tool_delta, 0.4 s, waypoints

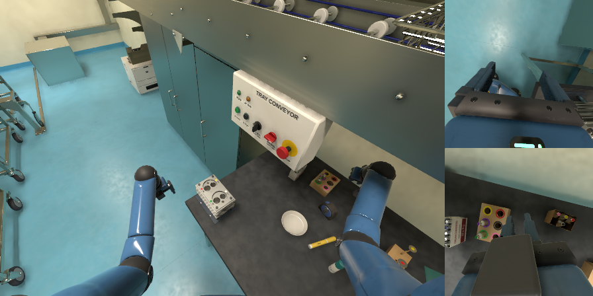R 604 740 495, 24 87 44, 88 0 -48, 24. L -277 812 448, 2 99 15, 81 -11 58, 94. Base. Camera 859, 0 73 68, 100 0 0

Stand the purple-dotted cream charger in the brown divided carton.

R503389518497499506500 L500500500 B500500500
